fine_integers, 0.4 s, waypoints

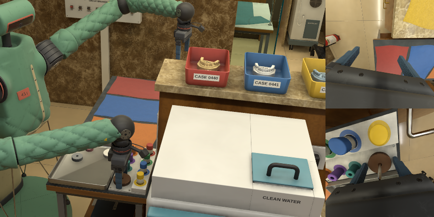R 789 -322 22, 0 0 -100, 24 -97 0, 72. L 699 502 184, 0 0 -100, 0 -100 0, 110. Base. Camera 1360 -1414 998, -32 81 -49, 92 39 4
78907,-32166,2197,-31161,-3732,6,7243,69910,50159,18366,31414,-6,-28,11000,0,0,0

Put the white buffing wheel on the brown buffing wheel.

77918,-32370,4636,-31148,-3736,2,7243,69915,50153,18359,31423,-6,-17,11000,1,-1,-3
